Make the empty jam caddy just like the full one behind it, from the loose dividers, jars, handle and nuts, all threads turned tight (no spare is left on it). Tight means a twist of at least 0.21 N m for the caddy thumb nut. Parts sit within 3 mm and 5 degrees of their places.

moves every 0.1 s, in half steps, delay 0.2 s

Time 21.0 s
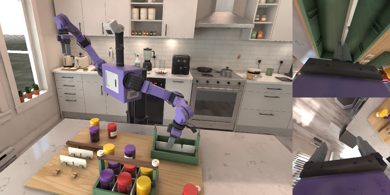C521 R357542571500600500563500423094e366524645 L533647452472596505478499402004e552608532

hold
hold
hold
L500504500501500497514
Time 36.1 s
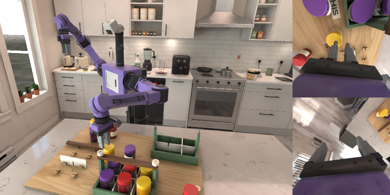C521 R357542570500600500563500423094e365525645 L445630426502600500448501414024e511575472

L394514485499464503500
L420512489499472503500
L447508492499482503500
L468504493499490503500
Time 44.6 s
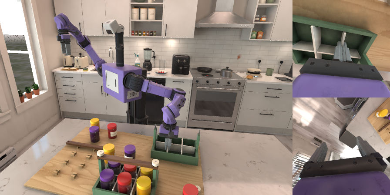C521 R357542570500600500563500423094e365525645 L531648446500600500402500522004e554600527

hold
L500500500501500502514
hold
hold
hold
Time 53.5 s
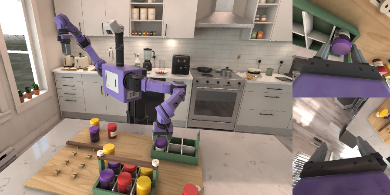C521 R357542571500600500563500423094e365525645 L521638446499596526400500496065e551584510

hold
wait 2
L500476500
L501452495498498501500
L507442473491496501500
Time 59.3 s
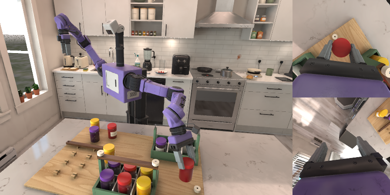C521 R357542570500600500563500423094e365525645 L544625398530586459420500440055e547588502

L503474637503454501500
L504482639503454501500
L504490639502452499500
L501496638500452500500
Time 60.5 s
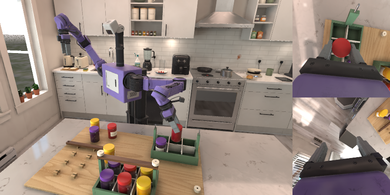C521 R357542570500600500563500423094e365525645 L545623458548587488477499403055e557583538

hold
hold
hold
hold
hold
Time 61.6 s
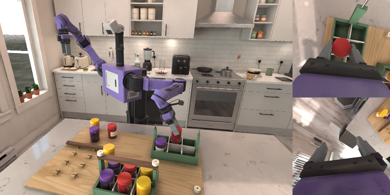C521 R357542570500600500563500423094e366525645 L545631459549587489478500402055e557584539

L497516502
L499506503500500500510
hold
hold
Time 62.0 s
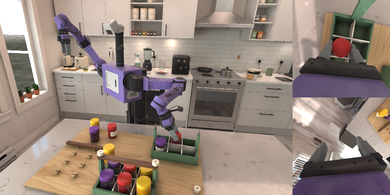C521 R357542570500600500563500423094e366525645 L545637459549587490478500402055e557584539

hold
hold
hold
L500476500
L495450499
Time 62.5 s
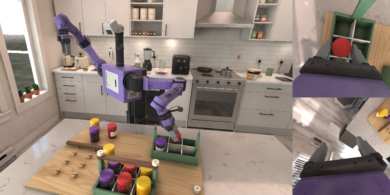C521 R357542570500600500563500423094e365525645 L545637459549587490478501402065e557584539

L477424492500500504500
L453414486502500508500
L424414477503500512500
L404422470505500516506
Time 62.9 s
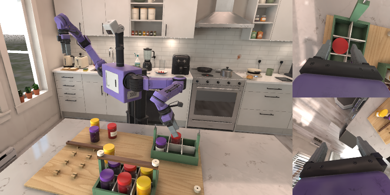C521 R357542571500600500563500423094e365525645 L541626458547588490478500402065e557580537

L390430466504500519500
L385438465504500519500
L378460464505500520500
L372484463505500520500
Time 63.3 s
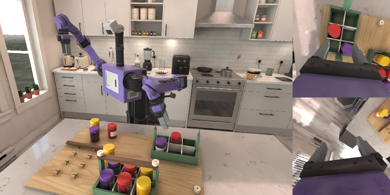C521 R357542570500600500563500423094e365525645 L523613452538592491478500402071e554575522

L370512462506500522500
L371530461506500522500e454526404
L371542461506500522500
L373548460503500521500
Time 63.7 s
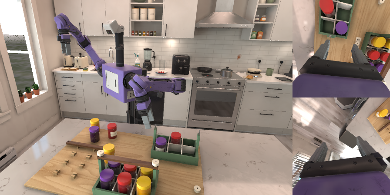C521 R357542571500600500563500423094e365525645 L500613446526596495478501402071e547577503

L372548463503500521500
L374548462503500521500
L375546464503500521500
L382546464503500521500
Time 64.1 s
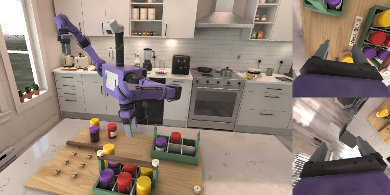C521 R357542570500600500563500423094e365525645 L478621439514599498478501402071e537582489

L400538470501500518500
L421530476501500513500
L449520483499500510500
L468514489500500507500
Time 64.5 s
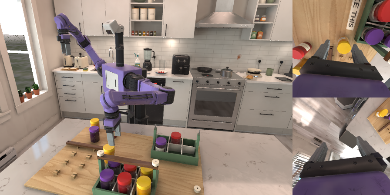C521 R356542570500600500563500423094e365525645 L459628433503600500478501402071e526583480

L485508495
hold
hold
L500500500
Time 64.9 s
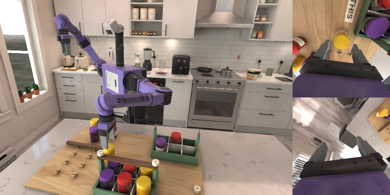C521 R357542570500600500563500423094e365525645 L455630432500600500478500402071e524583478

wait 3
L500514500
L500530500
L500542500
L499544498
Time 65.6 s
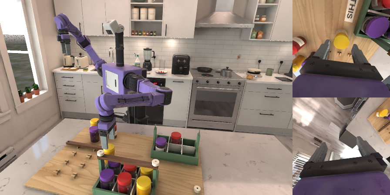C521 R357542571500600500563500423094e365525645 L455631432500600500478500402071e524583478

L500536500
L500528500
L500514500
L500506500
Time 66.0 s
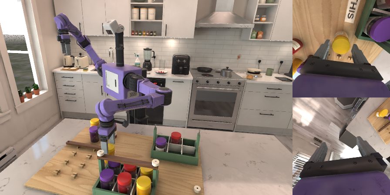C521 R357542570500600500563500423094e365525645 L455638432501600500478500402071e524584478

hold
hold
L500500500500500500460
L500500500500500500460
L500500500500500500460
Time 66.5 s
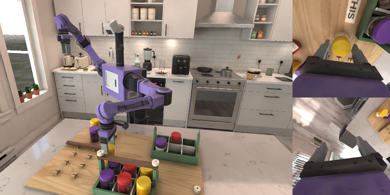C521 R357542570500600500563500423094e365525645 L455640432500600500478500402071e524584478

L500500500500500500490
L500500500500500500490
L500500500500500500490
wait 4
L505474501
L514450501
L540432502
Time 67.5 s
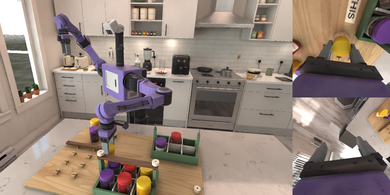C521 R357542570500600500563500423094e365525645 L455640432500600500478500402055e525584478

L570432506
L597438508
Re500500500 L612444507e563496556
L620448507
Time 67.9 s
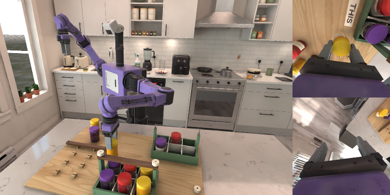C521 R356542570500600500563500423094e365525645 L463629432500600500478500402055e531584483

L621448506
L621448506
L622450508
L622452508
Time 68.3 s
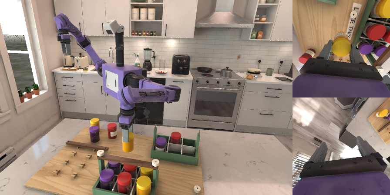C521 R357542570500600500563500423094e365525645 L484620433500600500478500402055e541583494

L625458508e538480561
L627470507e534476563
L630482508
L631492507
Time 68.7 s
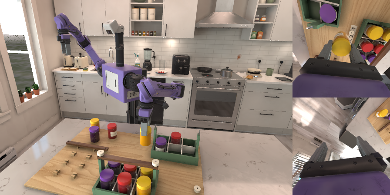C521 R357542570500600500563500423094e365525645 L506612434500600500478500402055e548580505

L631498507
L629512506
L624524507
L615542507
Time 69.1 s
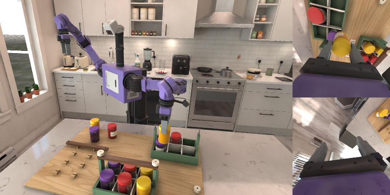C521 R357542570500600500563500423094e366525645 L529611435500600500478500402055e552578514

L605550506
L585548506
L563538505
L541526504
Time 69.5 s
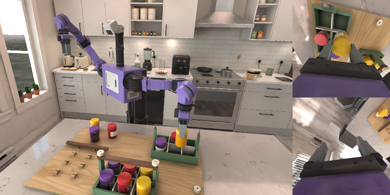C521 R357542570500600500563500423094e366525645 L549619437500600500478500402055e554580519

L526514501
L513506502
hold
hold
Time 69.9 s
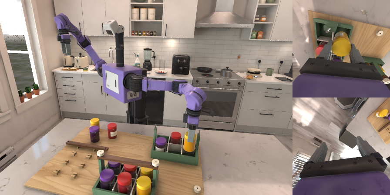C521 R357542570500600500563500423094e366525645 L557624437500600500478500402055e554582520

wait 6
L498496501
hold
hold
L498516501
L498538501
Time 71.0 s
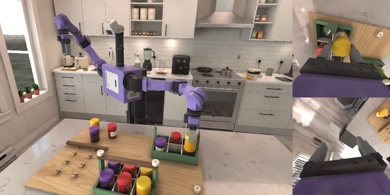C521 R357542570500600500563500423094e366525645 L557624437500600500478500402055e554582520

L498558501
L500562500
L498550501
L499534503
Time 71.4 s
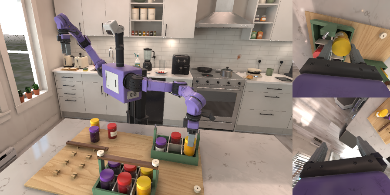C521 R357542570500600500563500423094e366525645 L557633437500600500478500402055e555586521

L499516503
L499506503498500501510
hold
hold
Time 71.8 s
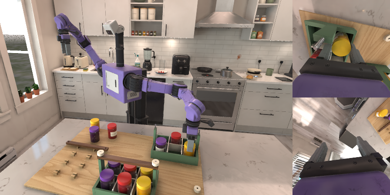C521 R357542570500600500563500423094e366525645 L557638437500600500478500402065e555589521

hold
hold
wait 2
L500478500
L500456500
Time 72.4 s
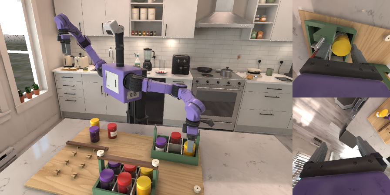C521 R357542570500600500563500423094e366525645 L557638437500600499478499402065e555589521

L500426500
L498408501e499448494
L498396501
L498398501
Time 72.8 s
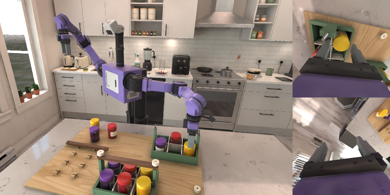C521 R357542570500600500563500423094e366525645 L557627437500600499478499402065e555584521

L500418500
L500438500
L500460500
L500474500
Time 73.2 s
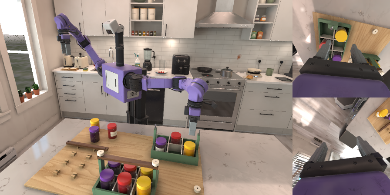C521 R356542571500600500563500423094e365524645 L557611437500600499478499402065e554575519

L500486500
hold
hold
hold
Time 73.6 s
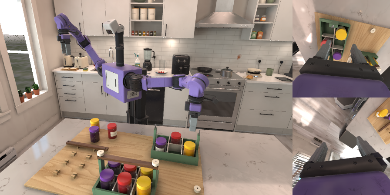C521 R357542570500600500563500423094e365524645 L557607437500600499478499402065e553573519

hold
hold
hold
L502500499
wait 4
B498500494
